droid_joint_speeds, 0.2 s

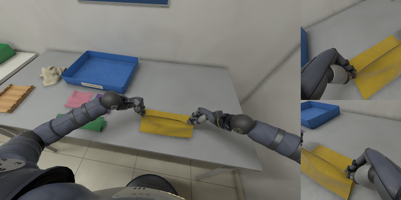R joints 47 63 -77 117 56 -29 61, 448 -136 85, -17 57 -81, 98 19 -7, 0, tips 13 41 125, 22 48 125, 4 51 126, -13 47 122, -28 49 109. L joints 24 45 -44 120 40 -64 51, 455 111 86, -14 -35 -93, -98 19 7, 0, tips 14 -40 125, 21 -49 125, 3 -48 127, -13 -47 122, -28 -49 110. Torso joints 787. Base. Head 10 52. Camera 124 13 642, 60 11 -79, 17 -98 0

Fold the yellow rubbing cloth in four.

[0.31, -0.27, -0.13, -0.47, 0.88, -0.33, -0.58, 1.00, 0.000, 0.000, 0.000, 0.000, 0.000, 0.000, 0.000, 0.000, 0.000, 0.000, 0.000, 0.000, 0.000, 0.000, 0.000, 0.38, -0.25, -0.11, -0.54, 0.46, -0.30, -0.27, 1.00, 0.000, 0.000, 0.000, 0.000, 0.000, 0.000, 0.000, 0.000, 0.000, 0.000, 0.000, 0.000, 0.000, 0.000, 0.000, 0.002, 0.000, 0.000, 0.00, 0.00, 0.00]
